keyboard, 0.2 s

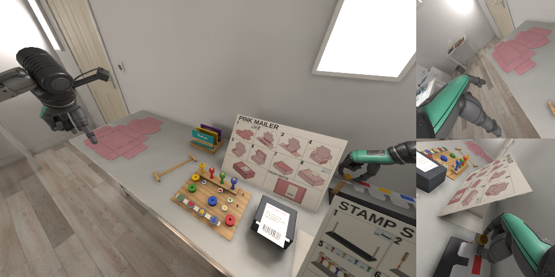R 544 443 364, -1 100 0, -73 -1 69, 18, tips 15 24 124, 15 70 125, 6 43 73, -10 40 66, -22 39 59. L -388 243 368, 0 100 1, 84 1 -55, 96, tips 15 12 123, 24 -106 124, 6 -107 125, -10 -40 66, -21 -39 59. Base. Head 9 31. Camera 571, -1 58 81, 100 1 0

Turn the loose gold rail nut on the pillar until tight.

R> x4 thumb 0 4 0 index 0 -2 0 middle 0 1 1
